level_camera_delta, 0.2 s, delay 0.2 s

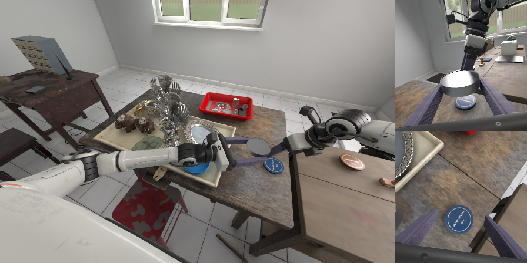R 346 456 346, -5 93 37, 99 0 13, 106. L 217 402 319, 97 14 18, 18 0 -98, 81. Camera 549, 0 69 72, 100 0 0

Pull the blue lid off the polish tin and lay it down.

R481410496500502500500 L500500500500500500490
